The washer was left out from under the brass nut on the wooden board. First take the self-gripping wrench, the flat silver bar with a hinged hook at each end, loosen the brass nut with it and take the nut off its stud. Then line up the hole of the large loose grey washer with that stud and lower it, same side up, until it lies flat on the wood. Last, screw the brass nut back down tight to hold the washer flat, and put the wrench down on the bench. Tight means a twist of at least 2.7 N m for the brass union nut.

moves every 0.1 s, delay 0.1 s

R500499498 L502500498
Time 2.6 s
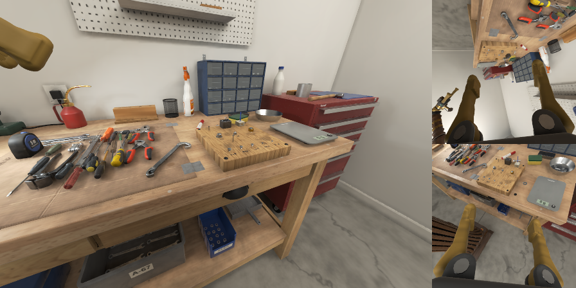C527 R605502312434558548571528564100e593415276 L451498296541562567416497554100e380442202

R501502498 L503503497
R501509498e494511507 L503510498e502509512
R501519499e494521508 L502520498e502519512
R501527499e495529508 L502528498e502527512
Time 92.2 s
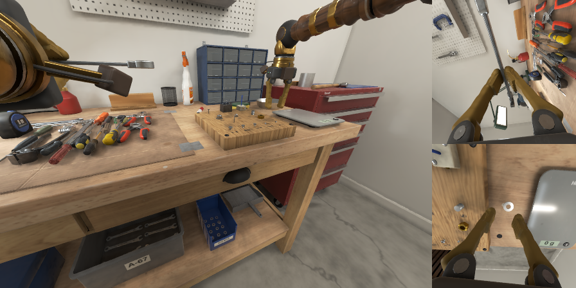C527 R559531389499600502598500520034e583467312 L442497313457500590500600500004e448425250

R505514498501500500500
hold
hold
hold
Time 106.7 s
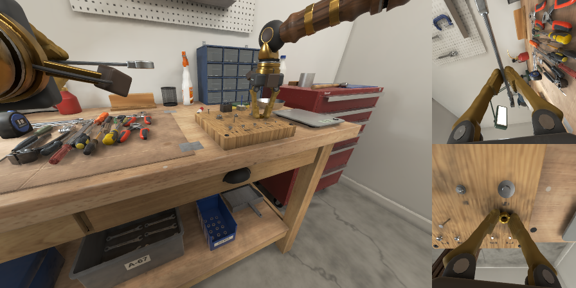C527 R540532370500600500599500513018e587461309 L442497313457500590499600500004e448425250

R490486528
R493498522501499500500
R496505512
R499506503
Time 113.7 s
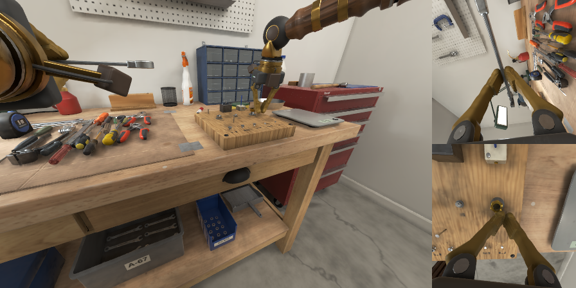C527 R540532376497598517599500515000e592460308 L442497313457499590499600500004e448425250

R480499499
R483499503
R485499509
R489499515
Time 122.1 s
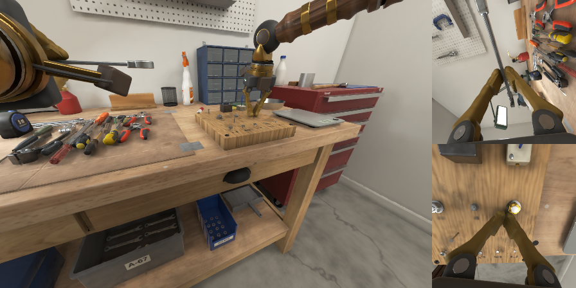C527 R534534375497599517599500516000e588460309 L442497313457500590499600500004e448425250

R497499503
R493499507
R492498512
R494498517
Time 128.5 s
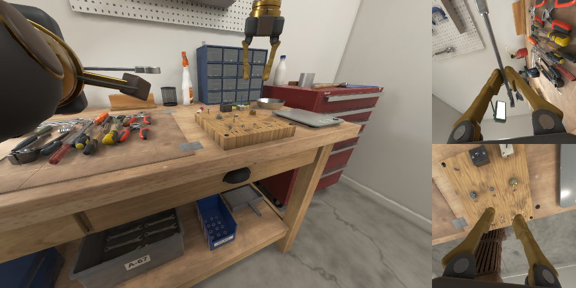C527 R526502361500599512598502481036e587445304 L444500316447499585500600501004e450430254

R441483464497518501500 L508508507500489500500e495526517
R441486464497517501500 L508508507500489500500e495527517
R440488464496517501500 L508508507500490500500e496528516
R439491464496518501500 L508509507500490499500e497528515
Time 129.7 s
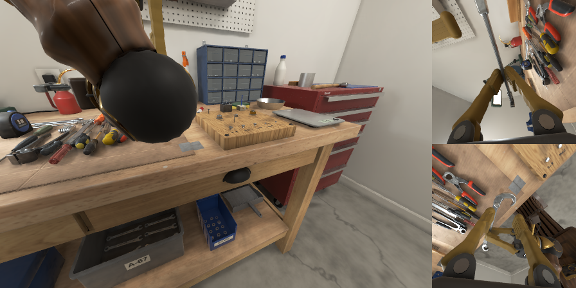C527 R465495331501600500572499430036e537437300 L449506321430500572500600500004e451442262

R467512480
R483523488
R495528494 L501499499500499500500
R500528497
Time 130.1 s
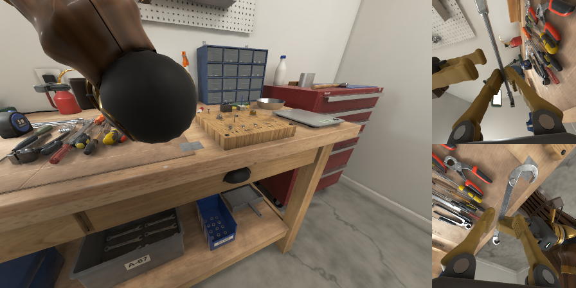C527 R456500326501600500570500429036e529440299 L449506321430500572500600500004e451442262

R501523498
R501517498
R502510498
hold
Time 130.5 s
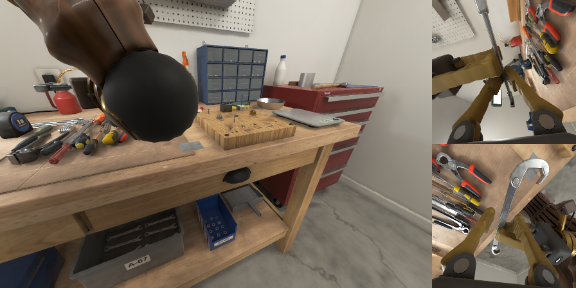C527 R456506326501600500571500429036e529442300 L449506321430500571500600500004e451443262

hold
hold
R502499498500500501464
hold
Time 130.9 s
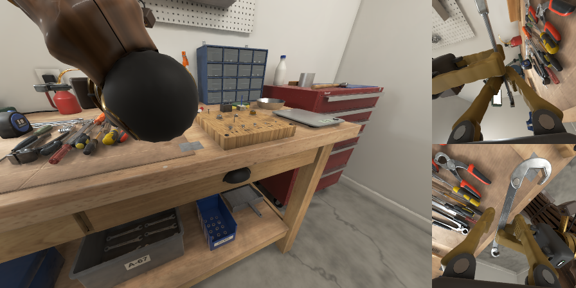C527 R456507327500600500571500429036e529443300 L449506321430500571500600500004e451443262

hold
hold
hold
hold
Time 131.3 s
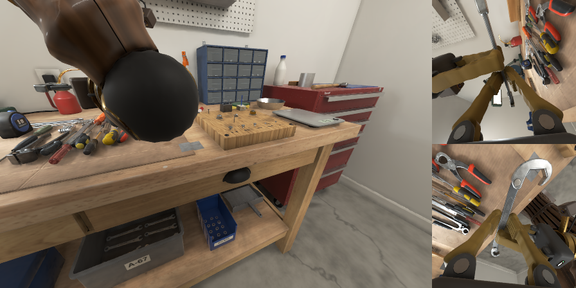C527 R456507327500600500571500429012e530443301 L449506321430500571500600500004e451443262

hold
hold
hold
hold
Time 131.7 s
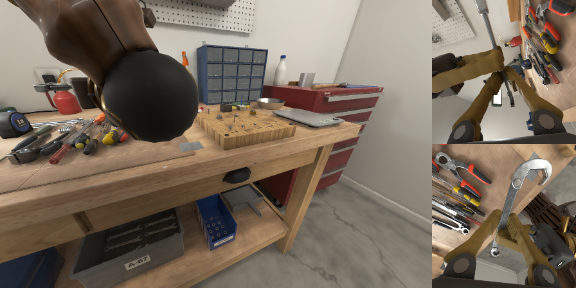C527 R456507327500600500570500429012e530443301 L449506321430500571500600500004e451443262

hold
hold
hold
L500499498500500500530
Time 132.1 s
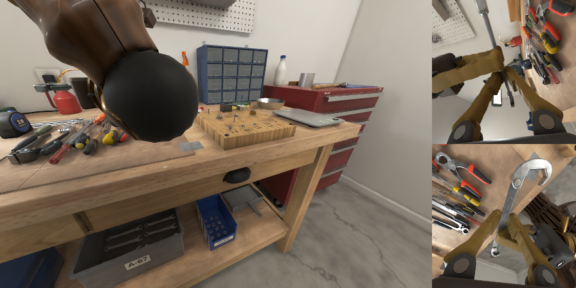C527 R456507327500600500570500429012e530443301 L449506321430500571500600500004e451443262

hold
R501499498
L501500498
hold
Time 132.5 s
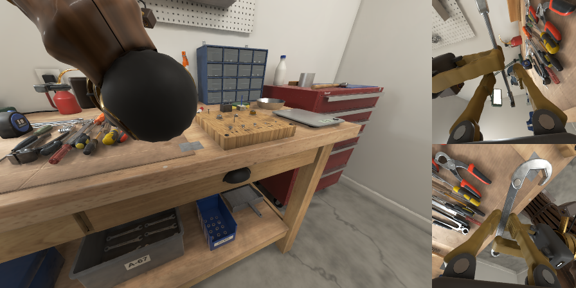C527 R456507327500600500571500429012e530443301 L449506321430500571500600500036e451442262

hold
L502500497
L509499490e496509504
L517499482e497512505
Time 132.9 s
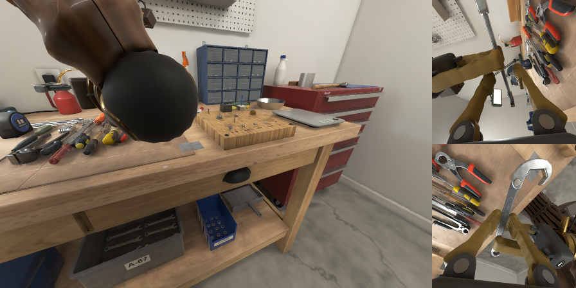C527 R456507327500600500571500429012e530443301 L450506321430500571500600500036e451443262

L523499474e497514506
R504499499 L524498470e496516507
R518499506 L515497468501502500500
R534500513501499500500 L503494468501505500500e491497498
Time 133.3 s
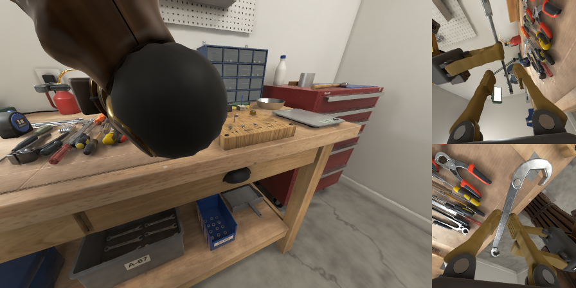C527 R457508327500600500571500429012e531443301 L456506312430500572500600499036e451446263

R543500517500493500500 L488492473501507500500e493482491
R544500518500486500500 L477490478500508500500e489474487
R540500516500480499500 L469489483500508500500
R537500515501477499500 L465489487500508500500
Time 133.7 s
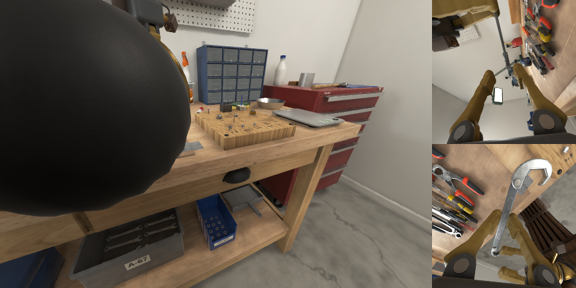C527 R469508332499600500577501436012e541442304 L452503306436500577500600500036e449441261

R536501515501475499500 L464489489500508500500
R536501515500475500500 L464488491500508500500e475477481
R536501514500474500500 L465488493500508500500e476478480
R535501514500474500500 L468488495500508500500
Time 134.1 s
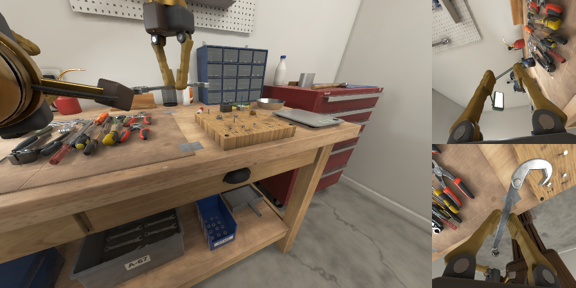C527 R482509338499600500593501463012e554443308 L438499303445499583500600500036e441430253

R535501514500474500500 L478491496
R535501514500475499500
R536502515500475499500
R536502515501474500500
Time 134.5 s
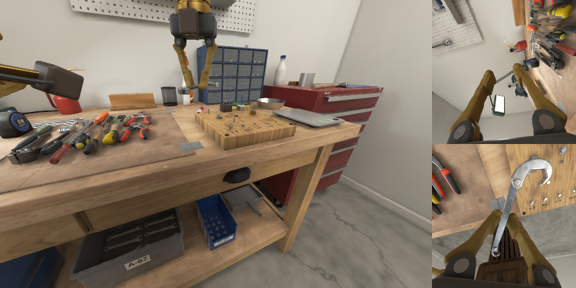C527 R493509343500600500600500491012e563445309 L433497303449500586500600500036e437426249

R535502514501474500500 L500500498
R535502514501474500500
R535502515500475500500
R535503515500475499500
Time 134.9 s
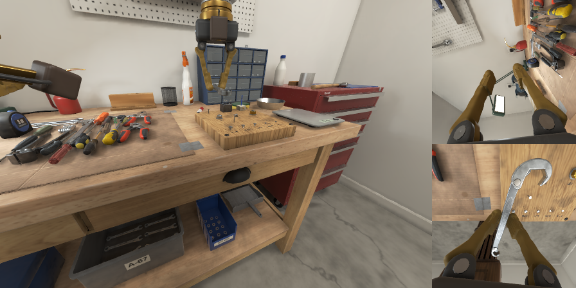C527 R504510349499600500598501520012e573448309 L432497303449500586500600500036e437426249

R535503515500474499500
R534504514500474500500
R534504515500474500500
R535505515501475500500
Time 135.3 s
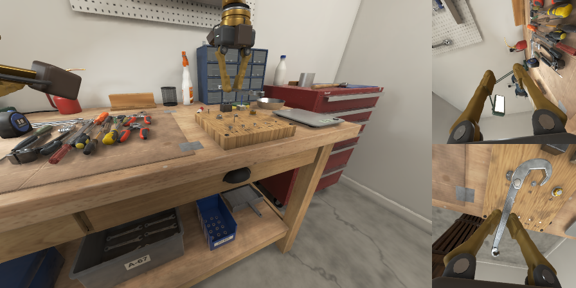C527 R515512354500600500588500547012e580451309 L432497303449500586500600500036e437426249

R535505515501475500500
R534506515501474500500
R534506515500474499500
R533507515500474499500
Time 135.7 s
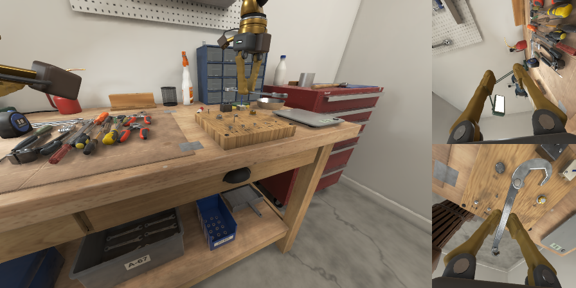C527 R525514359499600500574500568012e585453308 L432497303449500586500600500036e437426249

R533508515500474500500
R533510515501474500500
R532512515501474500500
R531514516501475500500
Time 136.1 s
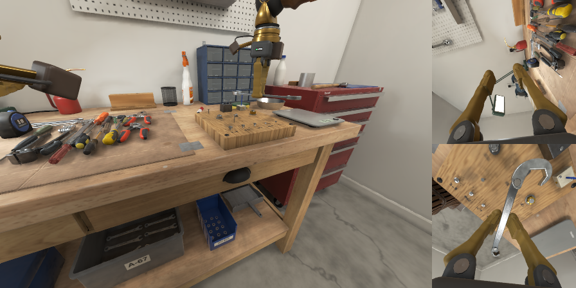C527 R535517364500600500551500586012e590456307 L432497303449500586500600500036e437426249

R530518516500478500500
R529522517500481499500
R523525514
R516525511
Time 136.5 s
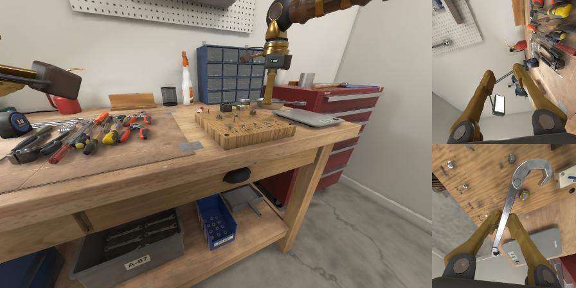C527 R545525371500600500527500596012e593461307 L432497303449500586500600500036e437426249

R508517506
R504509501501499500500
hold
hold
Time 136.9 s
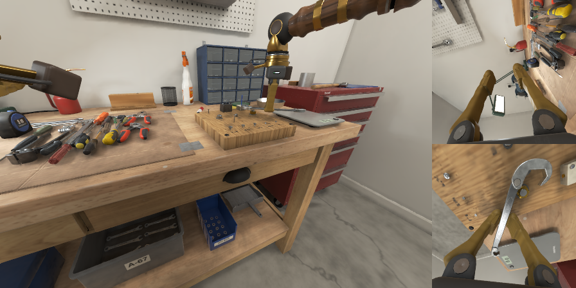C527 R547529373500600500525500597012e592463308 L432497303449500586500600500036e437426249

hold
hold
R503503497
R505508496
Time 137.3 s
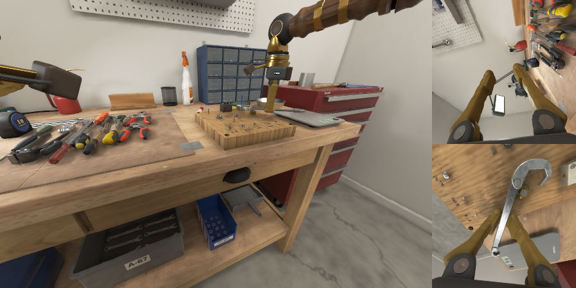C527 R547530373500600501525499597012e593463308 L432497303449500586500600500036e437426249

R505510496
R504510496
R502506497
hold
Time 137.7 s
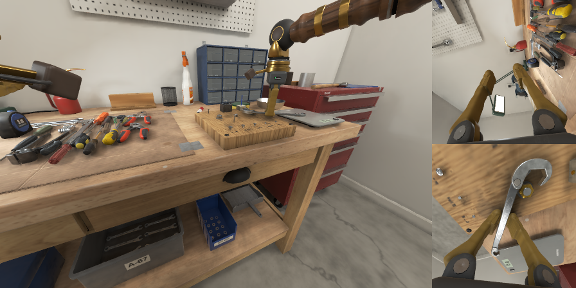C527 R548533372500600500525500597012e594465308 L432497303449500586500600500036e437426249

R505500496
R508499496
R510498495
R511498495
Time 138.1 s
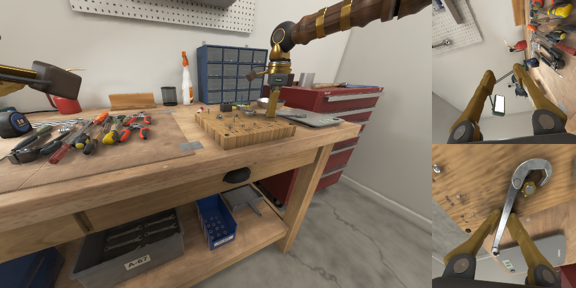C527 R549534372500600501525499597012e594465307 L432497303449500586500600500036e437426249

R510498494
R510498494
R509498494
R509498495
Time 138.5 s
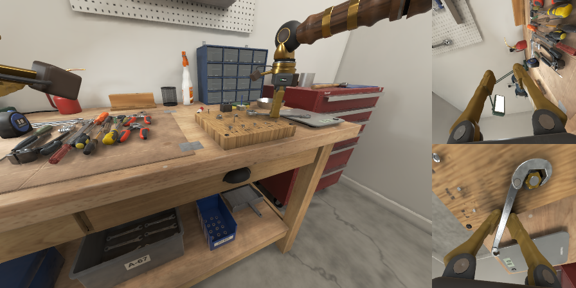C527 R552534371500600501525499597012e597465306 L432497303449500586500600500036e437426249

R506499496
R505498496
hold
hold
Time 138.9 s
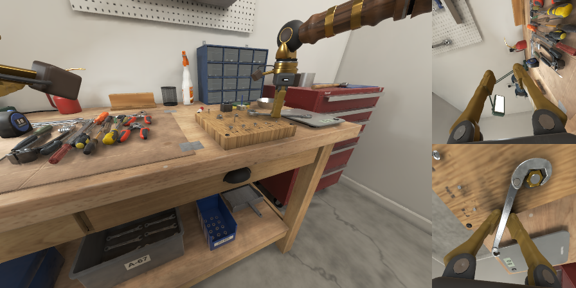C527 R553534371500600501525499597012e599465305 L432497303449500586500600500036e437426249

hold
R504499496
R503499497
hold
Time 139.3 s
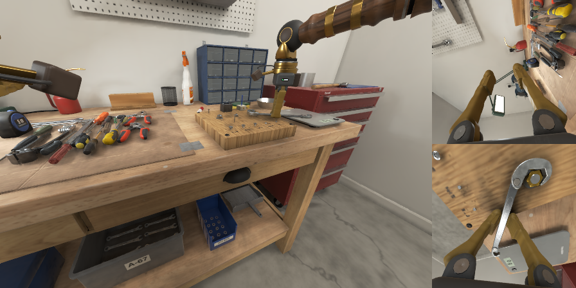C527 R553534371500600501525499597012e598465305 L432497303449500586500600500036e437426249

R503499497499500500516
hold
hold
hold
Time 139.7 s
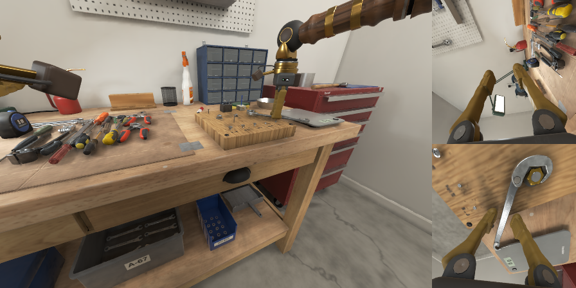C527 R553534371499600500525500597028e598465306 L432497303449500586500600500036e437426250

R502498497
R510491495
R522485493500500499497
R537486489
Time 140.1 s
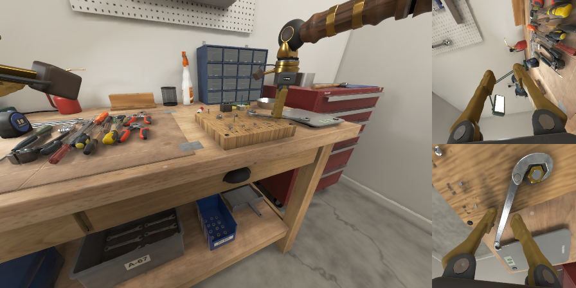C527 R555532370500600500525500597025e600465304 L432497303449500586500600500036e437426249

R547493487
R544505488500500500500
R533515491
R519520493
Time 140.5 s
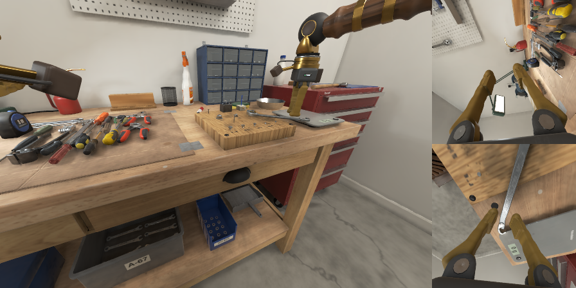C527 R567531367500600501525500597025e608465300 L432497303449500586499600500036e437426250

R510519495
R505512497
hold
hold
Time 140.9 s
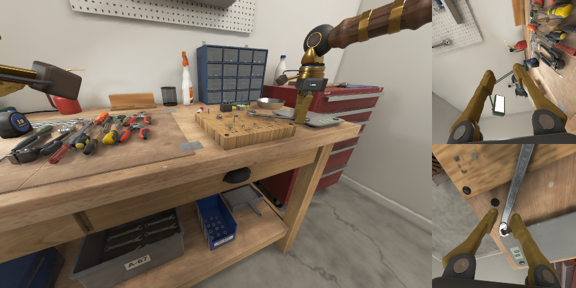C527 R571537366500600500525500597025e610468298 L432497303449500586500600500036e437426250

hold
hold
R501499497500500500483
hold
hold
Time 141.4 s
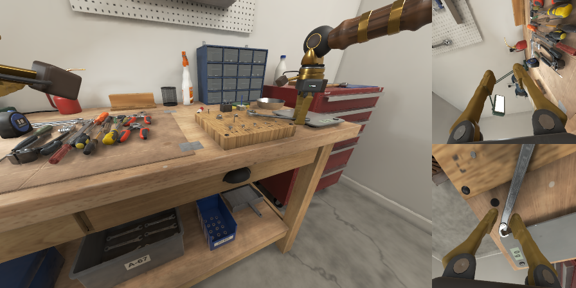C527 R571537366500600500525500597014e610468298 L432497303449500586500600500036e437426249

hold
hold
R501498499500501500496
hold
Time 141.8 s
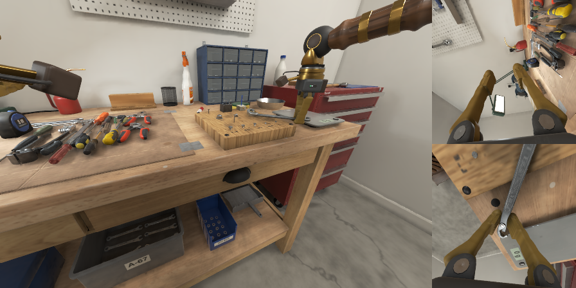C527 R571537366500600500524500597011e611468298 L432497303449500586500600500036e437426249

hold
R501497498500501498500
R502493498499501495500
R502490498498501492500
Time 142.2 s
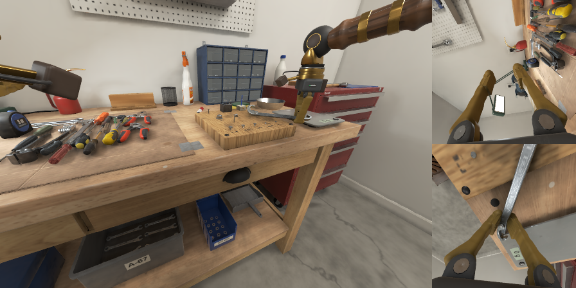C527 R571537366500600500524500597008e610467298 L432497303449500586500600500036e437426249

R503487498498501490500
R503488496498501491500
R504492493499503494500
R504496492499504497500
